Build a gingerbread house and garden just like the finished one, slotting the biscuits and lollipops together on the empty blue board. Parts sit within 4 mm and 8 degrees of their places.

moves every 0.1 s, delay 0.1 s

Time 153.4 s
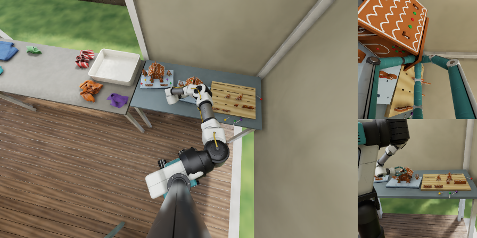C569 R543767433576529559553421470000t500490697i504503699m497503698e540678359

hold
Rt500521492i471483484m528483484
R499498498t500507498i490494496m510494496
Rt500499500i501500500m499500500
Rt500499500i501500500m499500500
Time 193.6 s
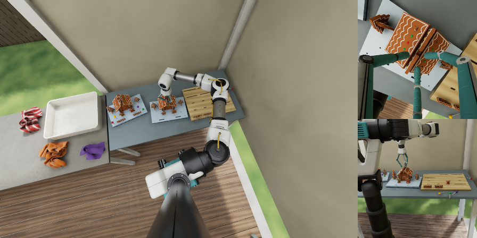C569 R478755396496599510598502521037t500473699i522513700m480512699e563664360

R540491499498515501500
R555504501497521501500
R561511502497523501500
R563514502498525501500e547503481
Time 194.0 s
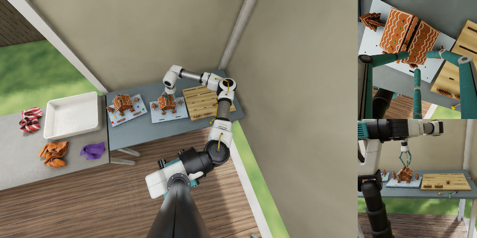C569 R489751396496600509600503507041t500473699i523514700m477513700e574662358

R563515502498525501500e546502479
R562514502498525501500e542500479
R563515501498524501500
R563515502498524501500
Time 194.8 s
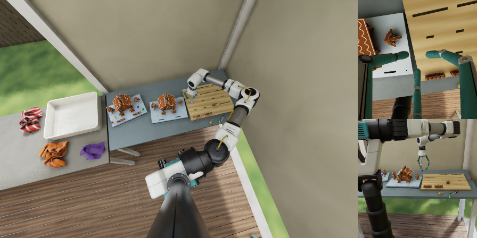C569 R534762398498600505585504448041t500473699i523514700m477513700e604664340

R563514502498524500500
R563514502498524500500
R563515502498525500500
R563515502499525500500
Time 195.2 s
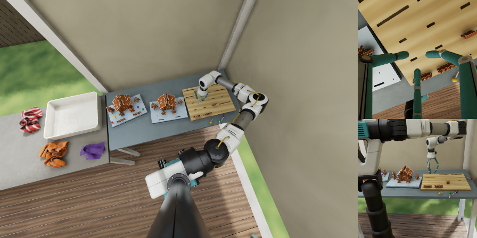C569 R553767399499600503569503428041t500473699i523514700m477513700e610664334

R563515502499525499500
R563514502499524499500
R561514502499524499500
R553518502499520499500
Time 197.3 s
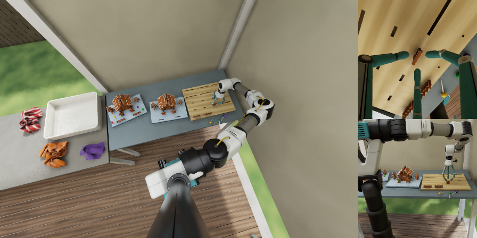C569 R591783401501600500524500403038t500474699i522513700m478513700e616665327

R500514497t500504501i495497500m505497500
R499510498t500505500i496497500m505497500
R499504499t500506500i495497500m505497500
R499500499t500506500i495497500m505497500
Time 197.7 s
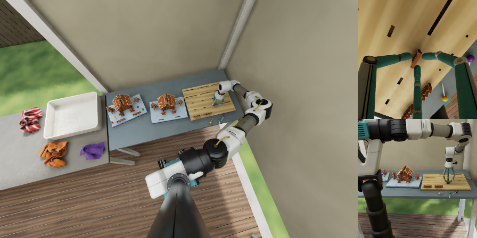C569 R591788400500600500525500403023t500480700i515509700m486508700e615667328

Rt500506500i495498500m505497500
Rt500506500i495497500m505497500
Rt500506500i495497500m505497500
Rt500501500i495497500m500499500
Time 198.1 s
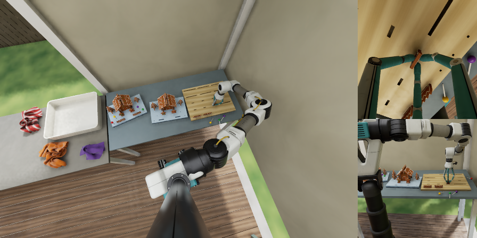C569 R591788400500600500525500403009t500488700i509506700m492505700e615667328

Rt500500499i495496499
Rt500505498i498498498m503497498
Rt500513496i489493495m513492495
Rt500520493i480487490m522487490
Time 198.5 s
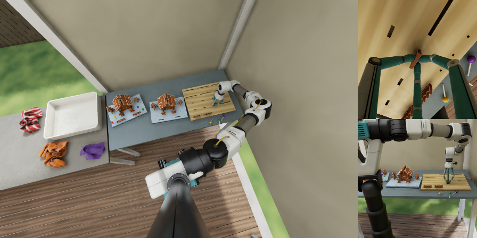C569 R591788400500600500525500403007t500488700i506505700m492505700e615667328

R499497498t500523491i475483486m525484487
R499493498
R499486498i477483487
R498478498t500522491
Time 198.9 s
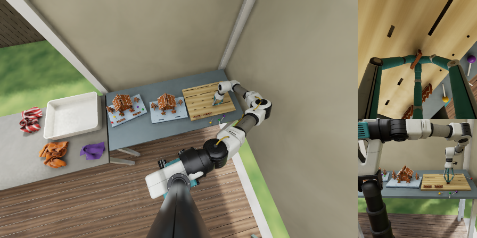C569 R591788400500600500525500403002t500490699i504504699m496504699e615667328

R494472498m523484488
R480469499
R464469498
R449471498
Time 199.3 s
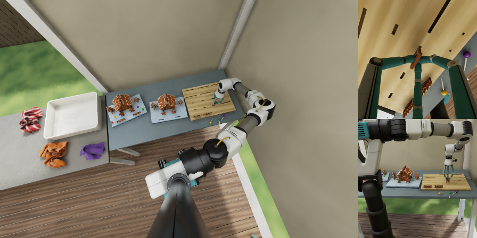C569 R587779400500600500524500403002t500490699i504504699m496504699e617664326

R439473498499501500500
R435474498
R433474498
R433474498500501500500i478482488m523483488e478498523
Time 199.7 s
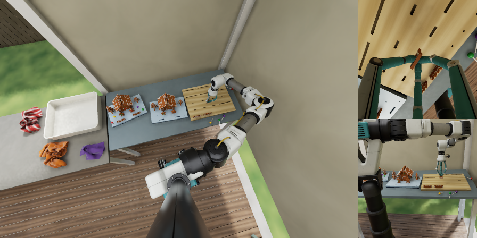C569 R568770400500600500524500403002t500490699i504504699m496504699e612664332

R434475497e476497524
R434475497500502500500
R434475497
R434475498
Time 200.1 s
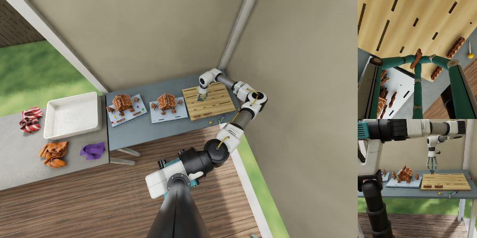C569 R548763400500600500523500403002t500490699i504504699m496504699e606663338

R434474498500501500500
R433474497
R433475497500501500500t500523491i479482488m522483488
R433475497
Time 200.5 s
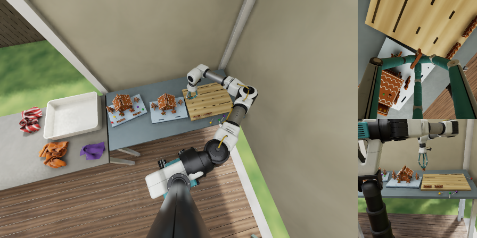C569 R526755400500600500521500402002t500490699i504504699m496504699e595662347

R434475497500501500500e455495523
R434474498e452492522
R434475497500501500500
R434475498
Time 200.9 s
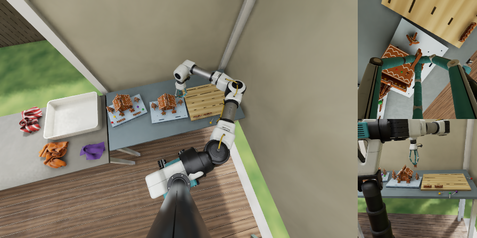C569 R504747399500600500520500402001t500490699i504504699m496504699e580661355

R435477497501501500500
R443486498
R453498497501501500500i480481488m522482487
R471510498
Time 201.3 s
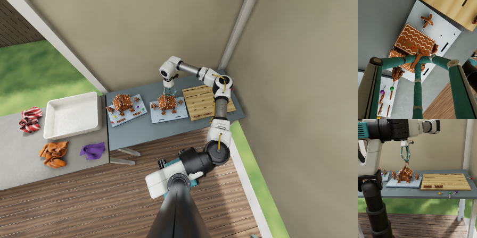C569 R483740399500600500519500402001t500490699i504504699m496504699e563658361

R486515498
R497512499
R500506498
hold
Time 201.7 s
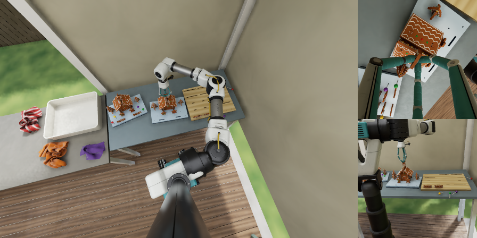C569 R476744399500600500519500402001t500490699i504504699m496504699e556661362

hold
Rt501523490m521482488
hold
hold
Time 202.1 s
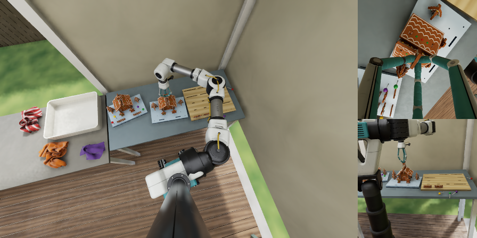C569 R476745399500600500519500402001t500490699i504504699m496504699e556661362

hold
R500499498
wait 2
R501502497501500501500
R501504496502500502500
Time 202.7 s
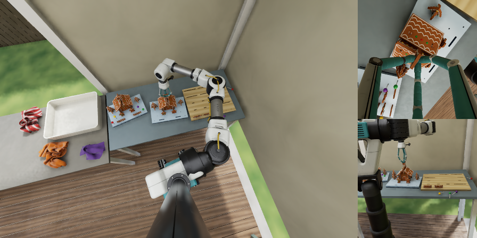C569 R476745399500600500519500402001t500490699i504504699m496504699e556661362

R501507497
R500507498t501523490i481481488m520482488
R499508498500500501500
R499509499
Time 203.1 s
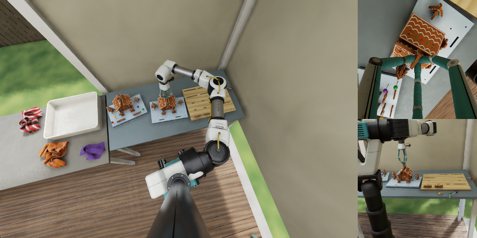C569 R476748399498600502519502402001t500490699i504503699m496503699e558662361

R499510498
R500510498
R500507498
hold
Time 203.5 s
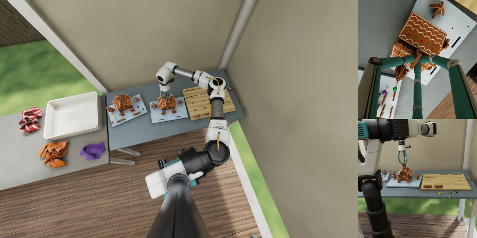C569 R476751399498600501519502402001t500490699i504503699m496503699e558664361

Rt501524491m519483489
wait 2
Rt501512496i490490495m510491495
R499498499t500500499i500500501m501500500
Rt500499500i501500500m499500500
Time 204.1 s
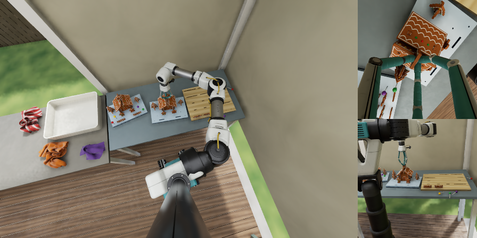C569 R476752399498600502519502402002t500489699i504504699m495504699e558664361

Rt500499500i501501500m499501500
Rt500499500i502501499m498501500
R499497498t500498500m498501500
R500492498t500492500i510505500m490505500
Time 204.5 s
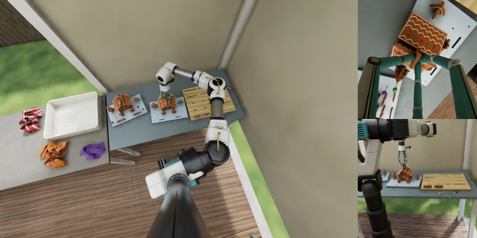C569 R476751399498600502519502402007t500486700i506505699m494505699e558664361

R501485498t500491500i511505501m489505500
R505476497500503500500t500495500
R511473496499507500500t500501500
R528482494498519501500t500502500
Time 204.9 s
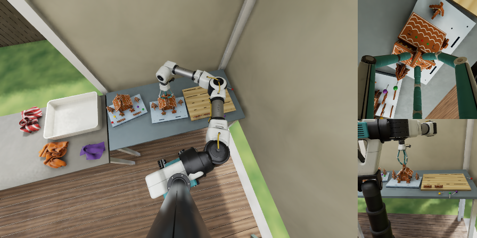C569 R477748399498600502518502402028t500478700i517510700m483510699e559663361

R545497492496531502500t500501500i501500500
R560511490495540503500
R565517489495544504500e563506478
R566519489495545504500
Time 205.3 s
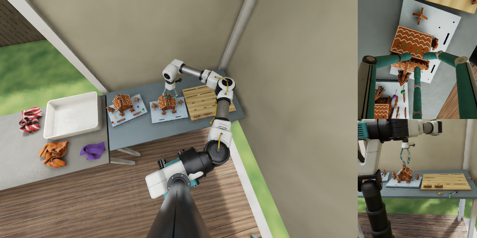C569 R490745397496600499488499401029t500479700i518510700m482510699e573662358

R566519488494545503500
R566519488493545502500
R566519488492545502500
R565519489492545501500
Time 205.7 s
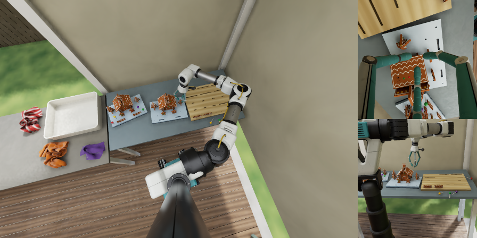C569 R514753392490599496435490425029t500479700i518510700m482510699e597664346

R565519488491545501500
R566519489491545501500
R566520488491545501500
R567519489490545500500
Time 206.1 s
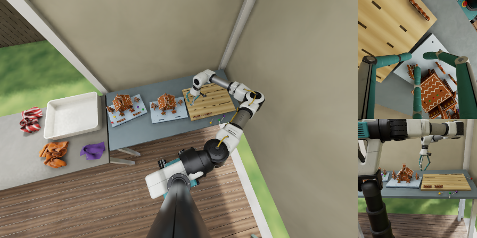C569 R533759389486599493408484463029t500479700i518510700m482510699e608664337

R566519488489545500500
R566519489489544499500
R566520488488544499500
R566520489488544499500
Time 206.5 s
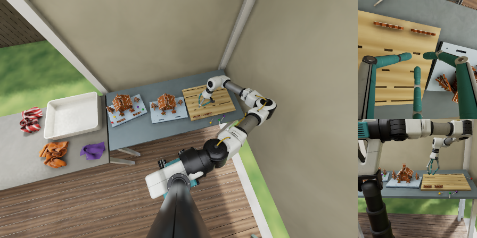C569 R555766385481598490403483517029t500479700i518510700m482510699e618663325

R566519489488544499500
R566519489487544498500
R566519488487544497500
R566519489486543497500
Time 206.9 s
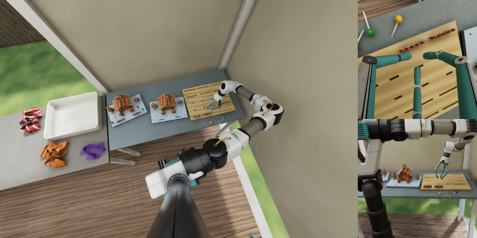C569 R577773382476596486424490565029t500479700i518510700m482510699e624661317

R566519489485543497500
R566519489485542497500
R564520489485542496500
R556522489487537496500
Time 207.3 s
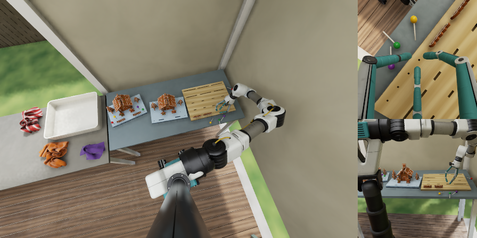C569 R599780378471594483466506594029t500479700i518510700m482510699e625662315

R545524489489531497500
R527523491493520498500
R511520494
R501512496499504499500
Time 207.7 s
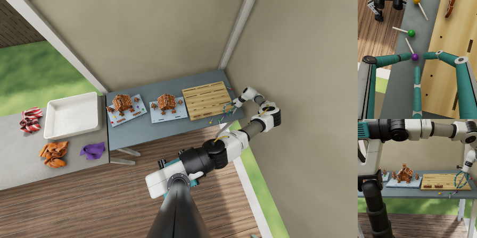C569 R616789375467592481505521598029t500479700i518510700m482510699e623668317

R498506497
hold
hold
hold
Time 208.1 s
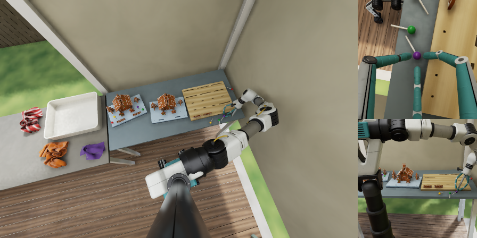C569 R616792375467593482507522597029t500479700i518510700m482510699e622669317

hold
hold
R499497499
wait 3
R497501497e496504505
R496505496e495505506
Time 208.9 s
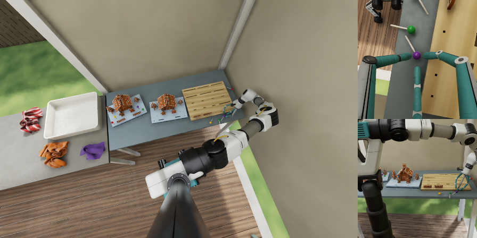C569 R616792375467593482507522597029t500479700i518510700m482510699e622669317

R494509496
R494511495
R495510495
R496508495
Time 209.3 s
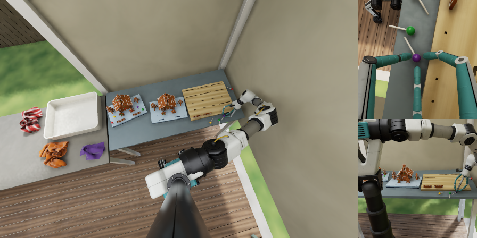C569 R614795374467593482507522597029t500479700i518510700m482510699e622669318

R497504497
hold
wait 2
R498500498t500505500i495497500m504498500
R498501498
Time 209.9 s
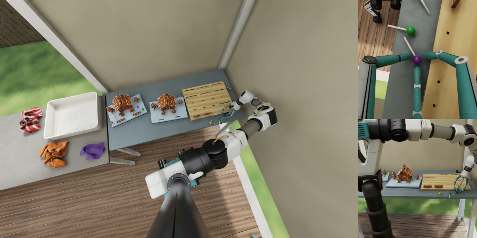C569 R614797373467593482507522597028t500480700i518510700m482510699e621670319

Rt500505500i495497500m504498500
Rt500505500i495497500m504498500
Rt500501500i499500500
Rt500504499i495497498m503498499
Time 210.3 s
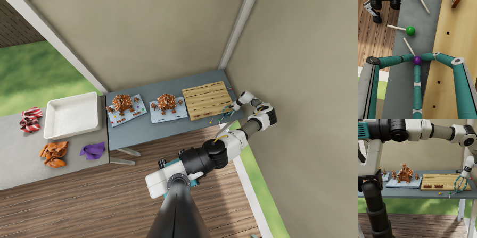C569 R613797373467593482507522597017t500485700i513507700m487508699e621670319

Rt500509496i488493495m509494496
R499498498t500513495i484491493m514492494
R499493498t500509497i487493495m511493496
R499487498i488492495
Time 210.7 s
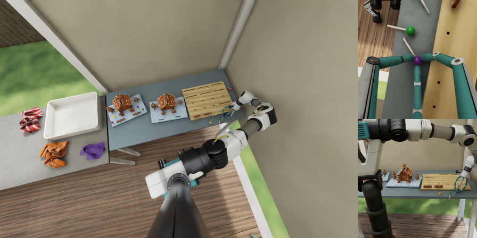C569 R613798373467593482507522597015t500486699i512507699m488507699e621670319

R498479499
R494473499501497501500
R483469500504490505500
R470468501507482510500
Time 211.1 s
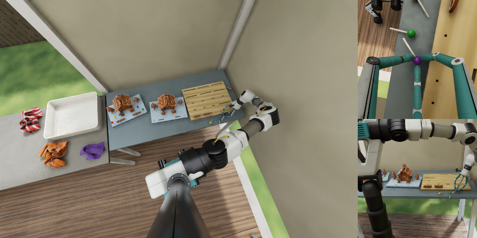C569 R613792373467593482507521597015t500486699i512507699m488507699e623667317

R456473503510473514500
R446480504512467517500
R441486506513464519500
R439488506514464520500
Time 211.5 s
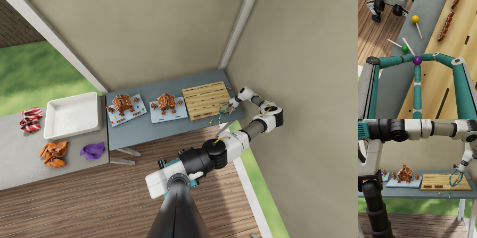C569 R600783375459589481478510597015t500486699i512507699m488507699e624664315

R439488505516464521500
R440488505518465522500
R440488504520466522500
R439489505520467522500
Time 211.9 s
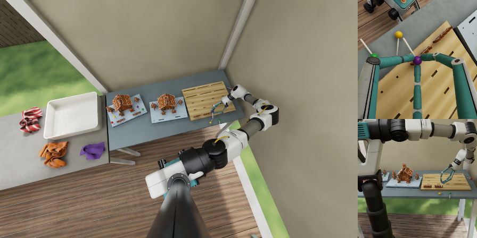C569 R579779377448582477440484579015t500486699i512507699m488507699e622667319

R439489505522468522500
R439489505523469522500
R439489504525470523500e485515514
R439489504525471523500
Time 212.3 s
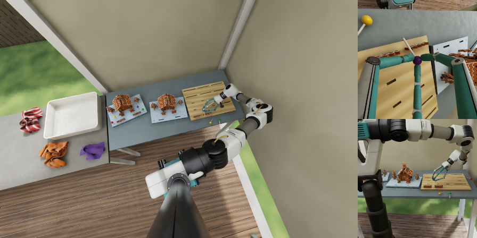C569 R558775379437573474425451544015t500486699i512507699m488507699e618671323

R439489505526472523500
R439489506527473523500
R440489505528475524500
R440490504529476524500
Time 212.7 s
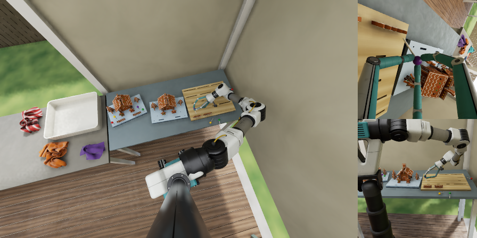C569 R535771381427562471437423495015t500486699i512507699m488507699e611679329

R440492505530478524500
R442498505529479523500
R453511504523483519500
R467525501516488513500
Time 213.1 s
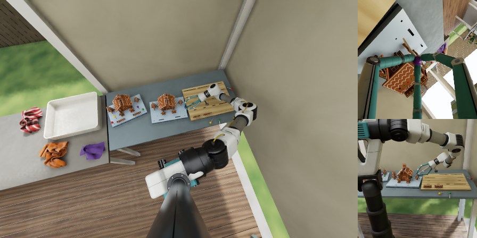C569 R517769383420552470462417459015t500486699i512507699m488507699e605685332

R483528500509494507500
R493524499
R498513498
hold
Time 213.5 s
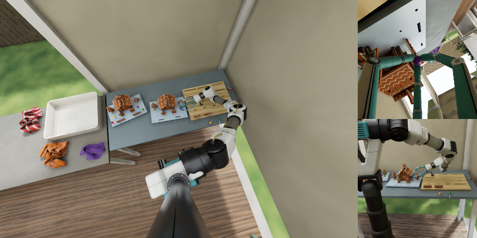C569 R508777384417546468477421444015t500486699i512507699m488507699e597695334

hold
R500499499m511492495
hold
hold
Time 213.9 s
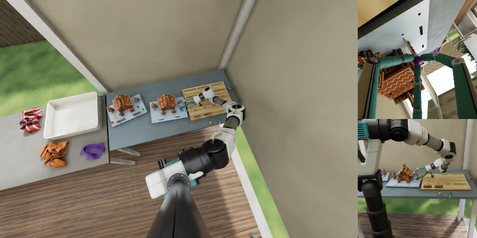C569 R508779384417546469477421443015t500486699i512507699m488507699e596696334

R499501498499500500500
R499503497
R499503497
R499502497
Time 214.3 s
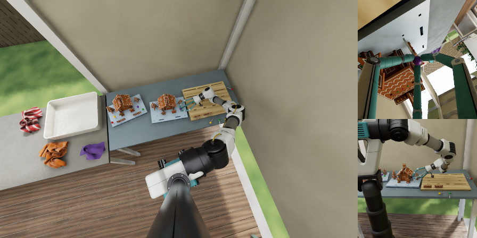C569 R508779384417546468477420444015t500486699i512507699m488507699e595697335

R499501498
R499501498
R499501498
R499501498
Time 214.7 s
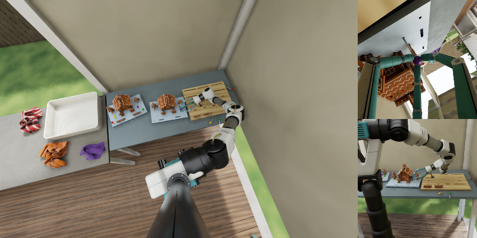C569 R508780383417546468477420444015t500486699i512507699m488507699e595697335

R500501499
R500501499
hold
hold
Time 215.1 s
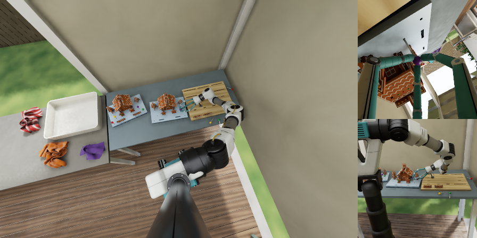C569 R508781383417546468477420444015t500486699i512507699m488507699e594698335

hold
R499500499498500501500
R500502499497500502500
R500503500497500502500
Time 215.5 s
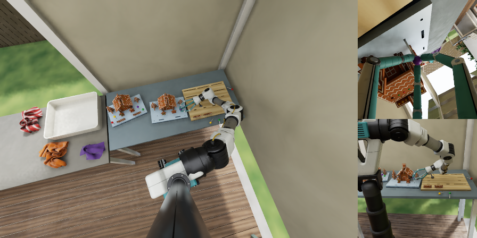C569 R508782384417544467478419446015t500486699i512507699m488507699e593699335

R500504499498500501500
R500505499
R499505498499500500500i489492496
R499503499
